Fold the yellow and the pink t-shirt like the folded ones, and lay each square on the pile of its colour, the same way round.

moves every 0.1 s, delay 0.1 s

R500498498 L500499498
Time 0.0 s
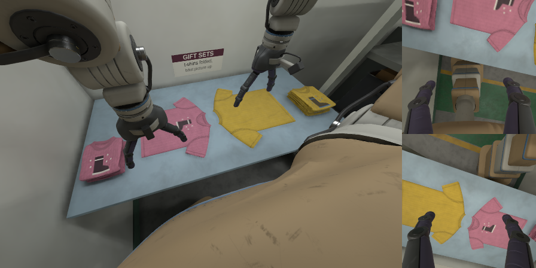C554 R545572341500600500415500447126t500426646i500574647e590484311 L473579293500600500585500553126t500575646i500426647e432501259 E468554

B500498500
B499494498
R500499499 B499489497
B498483495
L501499499 B498478494
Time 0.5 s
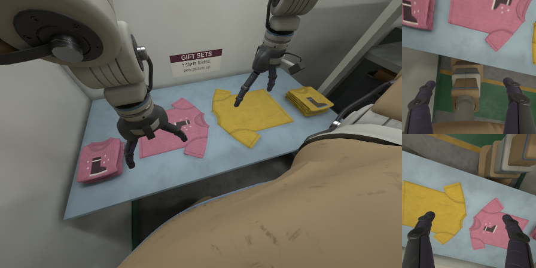C554 R546572341500600500415500447126t500426646i500574647e591484311 L474579293500600500585500553126t500575646i500426647e433501260 E468555

B497472492
B496467491
B496462489
B496458488
B495454487
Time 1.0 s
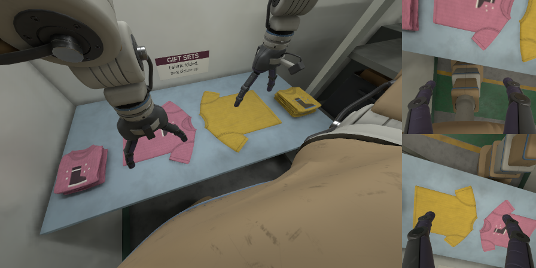C554 R545572341500600500415500447126t500426646i500574647e588484310 L473579293500600500585500553126t500575646i500426647e430501258 E468555

B494449486
B494447486
B494444485
B493442484
B493440483
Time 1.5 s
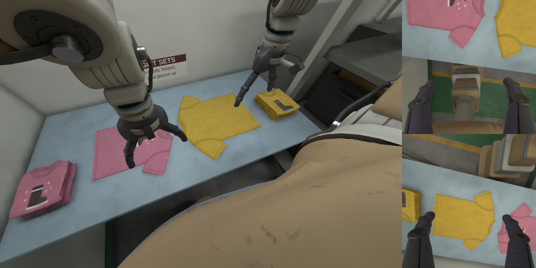C554 R545572341500600500415500447126t500426646i500574647e587484310 L473579293500600500585500553126t500575646i500426647e429501258 E468554

B493437482
B493438482
B492438483
B492438483
B493437483
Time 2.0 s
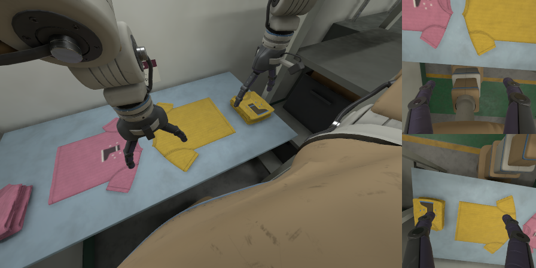C554 R545572341500600500415500447126t500426646i500574647e590484311 L473579293500600500585500553126t500575646i500426647e432501259 E468554

B493440483
B493441483
B494443484
B494446485
B494450486
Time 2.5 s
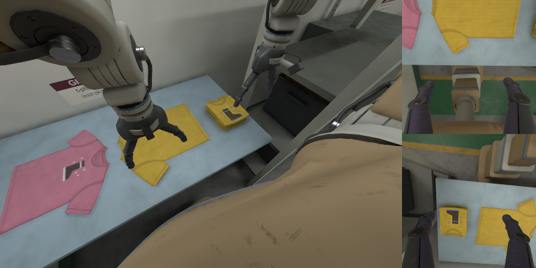C554 R545572341500600500415500447126t500426646i500574647e590484310 L473579293500600500585500553126t500575646i500426647e431501259 E468554

B495454487
B496458488
B496462490
B496468491
B497472492
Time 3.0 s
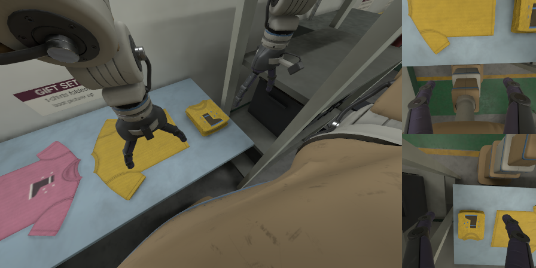C554 R545572340500600500415500447126t500426646i500574647e587484310 L473579293500600500585500553126t500575646i500426647e429501258 E468554

B498478494
B498483496
B499489497
B499495498
hold
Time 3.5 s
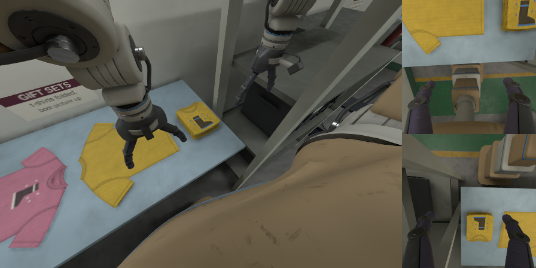C554 R545572340500600500415500447126t500426646i500574647e589484310 L473579293500600500585500553126t500575646i500426647e431501259 E468554

hold
hold
hold
E504500
E524498
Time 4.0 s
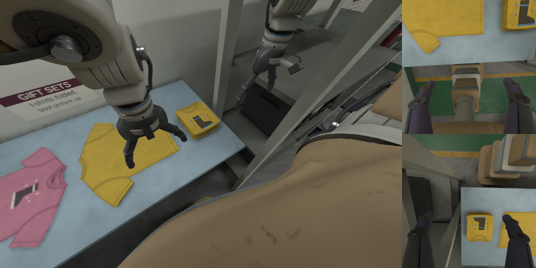C554 R545572341500600500415500447126t500426646i500574647e590484310 L473579293500600500585500552126t500575646i500426647e432501260 E468554

E555496
E586493
E603492
E600492
E576494
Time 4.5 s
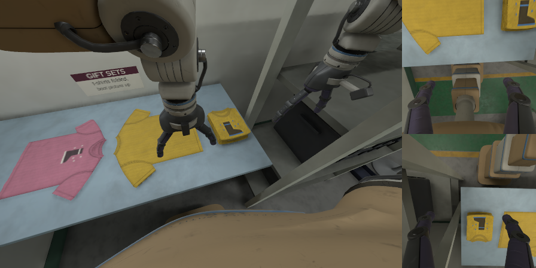C553 R580572319500600500402500479126t500426646i500574647e611484275 L496579298500600500598500520126t500575646i500426647e445501281 E488553

hold
hold
hold
hold
hold
hold
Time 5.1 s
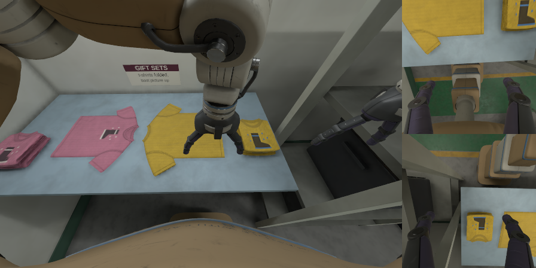C552 R596573301500600500400500500126t500426646i500574647e618485252 L509580298500600500600500500126t500575646i500426647e457502291 E500552

hold
B500503500
B499513500
B499528500
B499542501
B499551501
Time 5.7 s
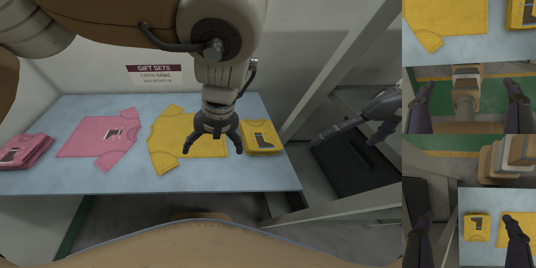C552 R594573301499600500400499500126t500426646i500574647e615484252 L508580298500600500600500500126t500575646i500426647e453502292 E500552

B498557501
B498561501
B498559501
B498552501
B498543501
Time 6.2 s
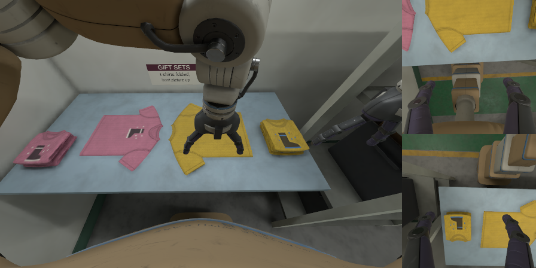C552 R596572301500600500400500500126t500426646i500574647e621485252 L510580298500600500600500500126t500575646i500426647e460502292 E500552

B499532500
B500516500
hold
hold
hold
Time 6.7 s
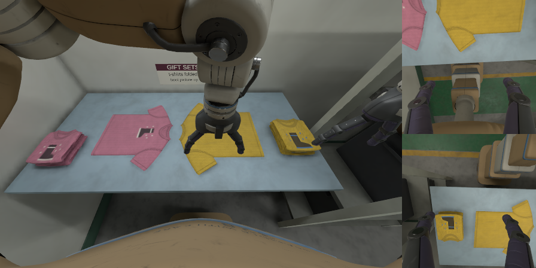C552 R596573301500600500400500500126t500426646i500574647e619485251 L510580298500600500600500500126t500575646i500426647e458502291 E500552

hold
hold
hold
hold
hold
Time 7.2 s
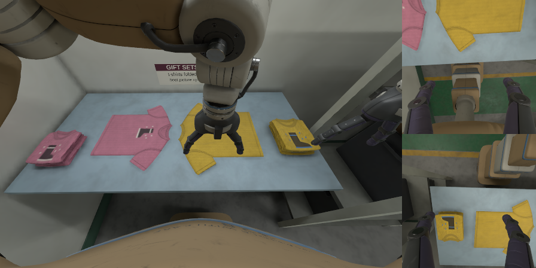C552 R596573301500600500400500500126t500426646i500574647e618485252 L510580298500600500600500500126t500575646i500426647e457502291 E500552

L495503500500494500500t500493500i500507500e496500502
L489507502500488500500t500488500i500512500e492500503
L485510504500485500500t500489500i500511500e489500504
L484511504500485500500t500491500i500511500e489500504
L484513505500485500500t500494500i500511500e488500505
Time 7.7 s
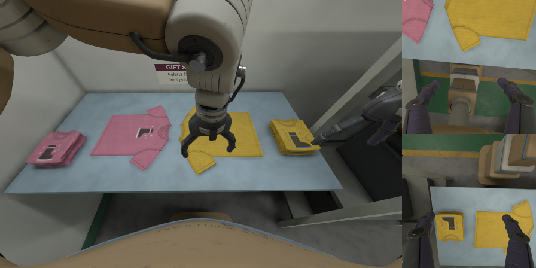C552 R596573301500600500400500500126t500426646i500574647e618485252 L505583300500600500599500517107t500562646i500438647e453502293 E500552

L483514505500485500500t500495500i500511500e487502506
L481515505500485500500t500495500i500511500e485506508
L480516506500485500500t500493500i500511500
L479517507500484500500t500492500i500511500
L478518507501485500500t500492500i500511500
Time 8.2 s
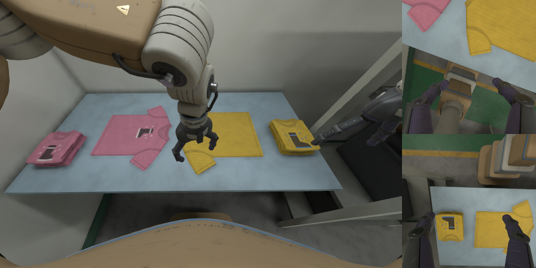C552 R596573301500600500400500500126t500426646i500574647e618485252 L496592303500600500590500544080t500552646i500455647e446504296 E500552

L478518507501485500500t500492500i500512500
L477519507500485500500t500492500i500512500
L477519507500485500500t500492500i500505500
L477519507500485500500t500490500i500505500
L477519507500486500500t500488500
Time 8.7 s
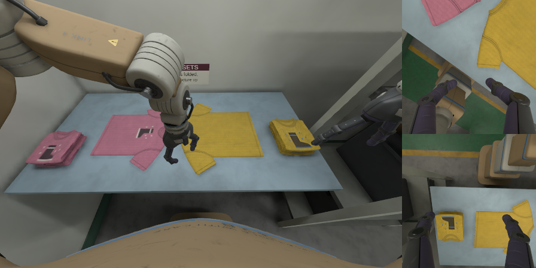C552 R596573301500600500400500500126t500426646i500574647e618485251 L485603308500600500574500567053t500539646i500469647e436512301 E500552

L477519508501486500500t500497499i500508498
L477519508501485500500t500490497i500518495
L478519507500485500500t500497500i500499500
L477519507500485500500
L478518507500485500500
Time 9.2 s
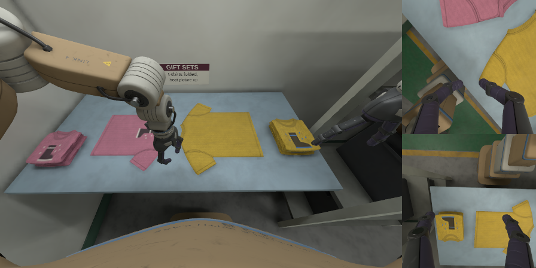C552 R596573301500600500400500500126t500426646i500574647e618485251 L472615313500600500550500586035t500528646i500476646e424522304 E500552

L479517506500485500500
L480516506501485500500
L481515506501485500500
L482515506500485500500
L483513505500485500500
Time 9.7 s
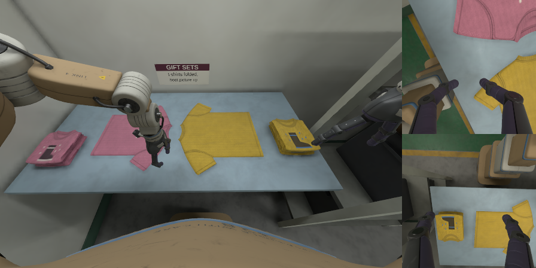C552 R596573301500600500400500500126t500426646i500574647e619485251 L463623316500600500527500596039t500528646i500472647e417528304 E500552

L484512504500485500500
L486510504501485500500
L489509503501486500500e494506499
L493505501500491500500e498501500
Le501499500
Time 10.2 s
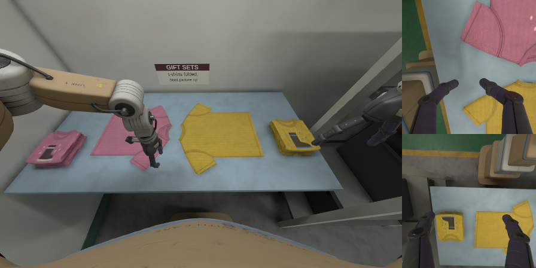C552 R596573300500600500400500500126t500426646i500574647e619485251 L456630319500600500501500600039t500528646i500472647e412533303 E500552

hold
hold
hold
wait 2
L499498498
hold
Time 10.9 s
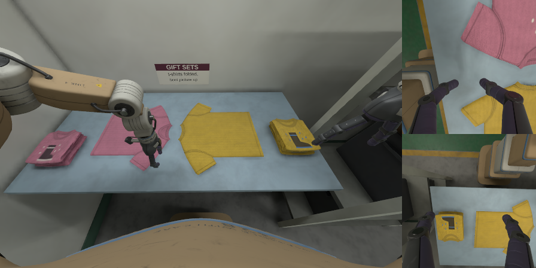C552 R596573300500600500400500500126t500426646i500574647e619485251 L456629319500600500500500600039t500528646i500472647e412532303 E500552

hold
hold
R507499501504503503500t500512500i500488500
R516499502507506507500
R521502502507508510500t500510499i500490499
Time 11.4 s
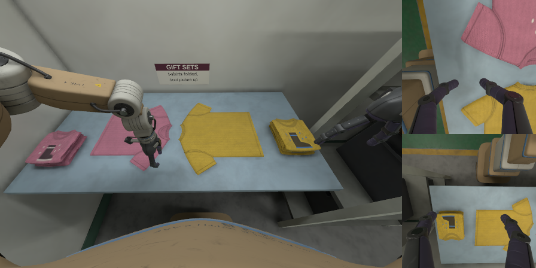C552 R598573301497600503400497503117t500433647i500566647e621486250 L456629318500600500500500600039t500528646i500472647e412532303 E500552

R521505502506508511500t500507499i500490499
R519508503506506511500t500506500i500489500
R517511503506505511500t500506500i500488500
R513515502506505512500t500506500i500488500
R509519502505504513500t500507500i500488500
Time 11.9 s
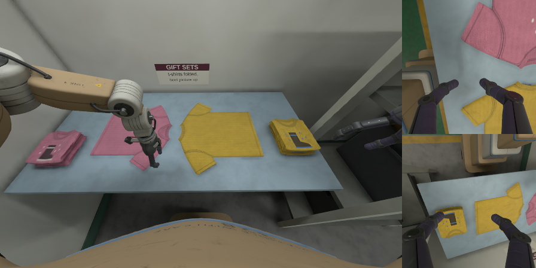C552 R608577304476596516404474513088t500445646i500550647e634501239 L455629319500600500500500600039t500528646i500472647e412532303 E500552

R504524503504503513500t500508500i500488500
R498527504504501512500t500508500i500488500
R491530506504499513500t500508500i500488500
R485531507504497513500t500508500i500495500
R479531508504496512500t500509500i500495500
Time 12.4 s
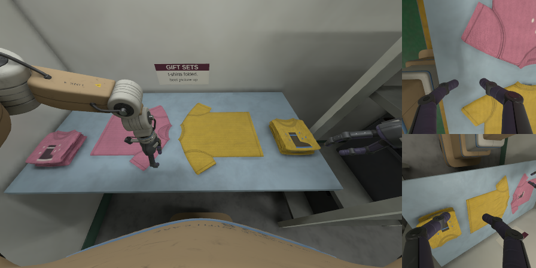C552 R607592307454586523414450512059t500457646i500532647e642523235 L455629319500600500500500600039t500528646i500472647e411532303 E500552

R474530508503494510500t500512500
R471527508503493509500t500502500i500496499
R469524508502493508500t500509498i500483496
R467521508502492506500t500503499i500496499
R464519507502490505500t500512498i500487497
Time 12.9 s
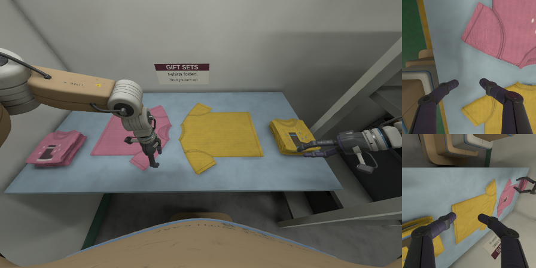C552 R592607312436574520424435499035t500470645i500521645e643546243 L455629319500600500500500600039t500528646i500472647e411532303 E500552

R462517507503489505500t500501501i500508502e487528526
R461515506503488504500e486521527
R461514506503488503500e485517528
R461513505503488502500e484515529
R461511504503487501500e483511529
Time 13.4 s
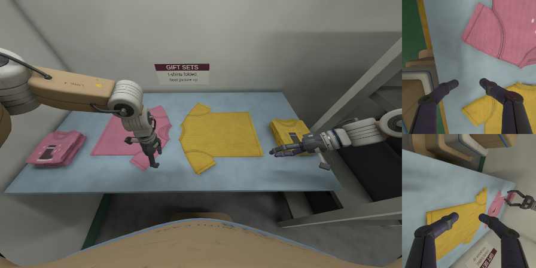C552 R572616316428568509431430481039t500472646i500527646e636561256 L455629318500600500500500600039t500528646i500472647e412532303 E500552

R462510503504486500500e481509530
R464509502504486499500e481505529
R466508500504487499500e481504528
R469507500504487498500e479504526
R470506499505487497500e479501526
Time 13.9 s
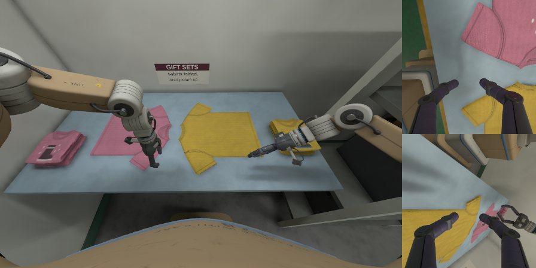C552 R552623317428569493440432458039t500472646i500528646e625566273 L456629318500600500500500600039t500528646i500472647e412532303 E500552

R473505499505487496500e479497526
R476505499505487496500e479497524
R478505499505487496500e478495525
R480504499505487496500e479492523
R482503499505488495500e479492521
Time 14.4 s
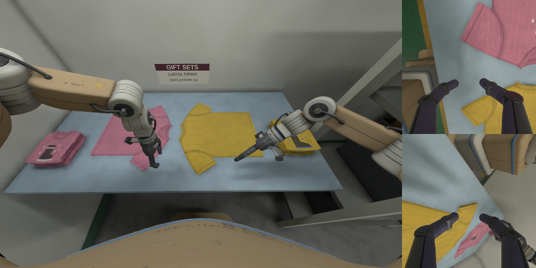C552 R541626317435574484447440440040t500472646i500528647e616565283 L456629318500600500500500600039t500528646i500472647e412532303 E500552

R484504499506488494500e479491520
R486504500506488494500e480488518
R488503501506488494500
R490502502506489494500
R492502502506489493500e478489515
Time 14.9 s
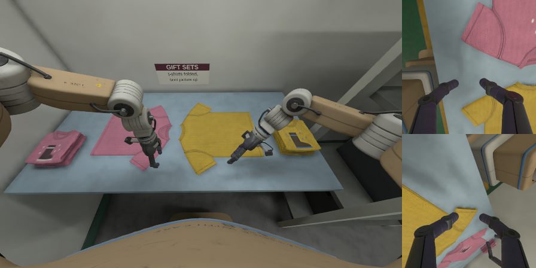C552 R533629318447582478457452423040t500472646i500528647e606559293 L456629318500600500500500600039t500528646i500472647e412532303 E500552

R493502502506489493500e479486514
R495502504507489493500e479487513
R497501505507489493500e479488512
R498500505507490492500e479484512
R499500506507490492500e479483511
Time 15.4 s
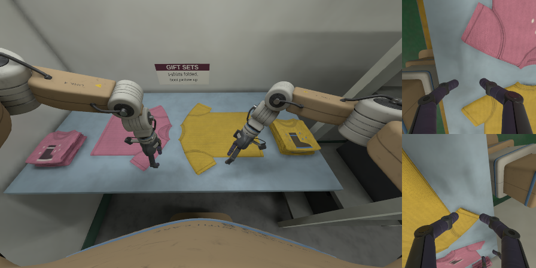C552 R531631320462590479469466411040t500472646i500528647e596553299 L456629318500600500500500600039t500528646i500472647e412532303 E500552

R500499507507490492500
R501498509507490492500
R502497510507490492500e479486507
R503496510507491491500e479481505
R504495511508491491500
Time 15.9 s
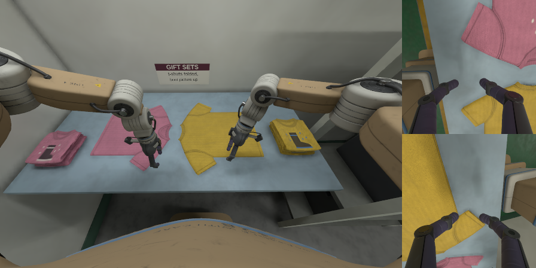C552 R532631325479597485483481403040t500472646i500528647e587545303 L456629318500600500500500600039t500528646i500472647e412532303 E500552

R505494512508491491500
R506494513507491491500e479486503
R507492515508492491500e480482503
R506490515508492492500
R504492509505495495500
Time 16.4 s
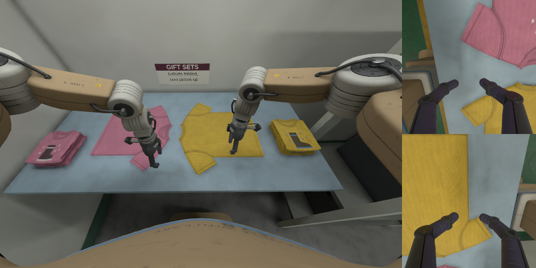C552 R536628334497600497497497400040t500472646i500528647e577536305 L456629318500600500500500600039t500528646i500472647e412532303 E500552

hold
hold
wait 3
R501499498
R501498497
hold
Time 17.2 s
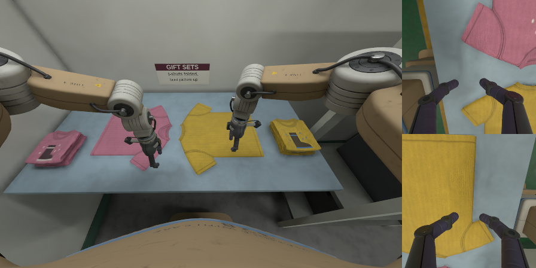C552 R536627335500600500500500400040t500472646i500528647e575534305 L456629318500600500500500600039t500528646i500472647e412532303 E500552

hold
hold
B500496500
B500485500
B500470501
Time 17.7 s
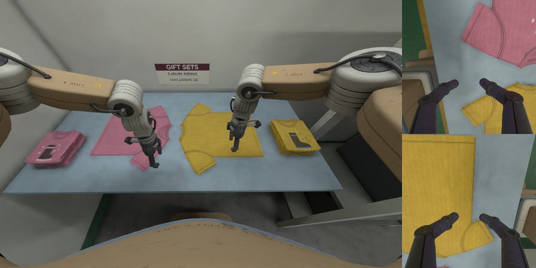C552 R537627335500600500500500400040t500472646i500528647e576534305 L456629318501600500500500600039t500528646i500472647e412532303 E500552

B501457501
B501447501
L502498499 B501443501
B501445501
B501451501
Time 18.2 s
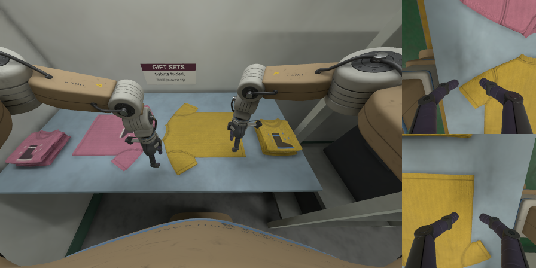C552 R536627335500600500500500400040t500472646i500528647e572534305 L456629318500600500500500600039t500528646i500472647e409532303 E500552

B500460501
B500476500
hold
hold
hold
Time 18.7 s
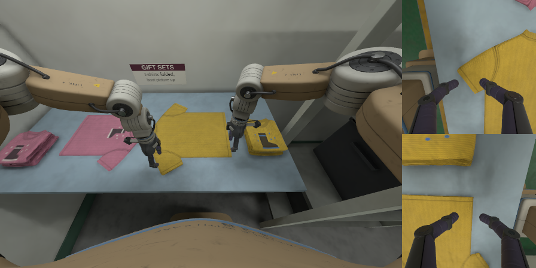C552 R535627335500600500500500400040t500472646i500528647e574534305 L455629318500600500500500600039t500528646i500472647e411532303 E500552

hold
hold
hold
hold
hold
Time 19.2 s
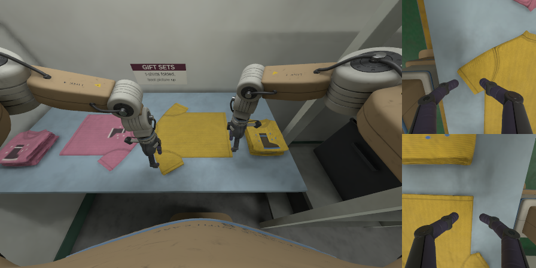C552 R536627335500600500500500400040t500472646i500528647e575534305 L456629318500600500500500600039t500528646i500472647e412532303 E500552

R501509501t500501500i500499500 L502508498
R503520503t500505499i500492498 L506517498
R503524504t500502500i500497500 L507520498
R503523503t500506499i500492498 L506519498
R502519502t500500501i500502501 L505517498
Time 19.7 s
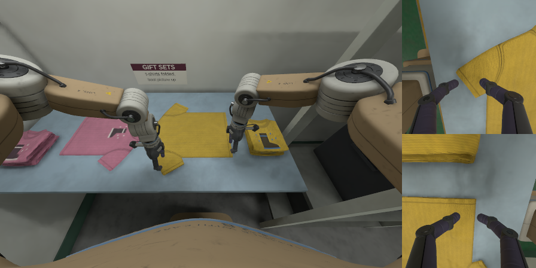C552 R537635337500600499500499400032t500475645i500523646e574539305 L458636318500600500500500600039t500528646i500472647e415536304 E500552

R502517502 L504515498
R501515501 L503513498
R501514500t500499500 L502512498
R501511499 L501511498
R501509499 L500509499
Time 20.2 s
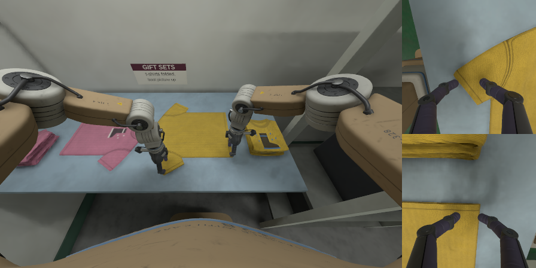C552 R538645338500600499500499400034t500475646i500525647e570547305 L459645317500600500500500600039t500528646i500472647e418543304 E500552

R500508499 L500508499
R500507498 L500507499
R500505498 L500505499
R500504499 L501504499
hold
